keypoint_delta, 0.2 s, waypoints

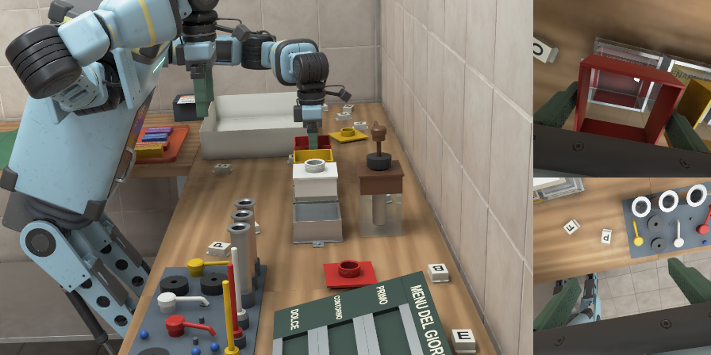R -138 337 1406, 0 100 0, -2 0 -100, 110. L 82 565 1786, -1 100 -1, -4 -1 -100, 97. Base. Camera 684, -2 33 94, 100 6 0

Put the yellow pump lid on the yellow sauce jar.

R500500500 L500491500500500500500500500 B500500500
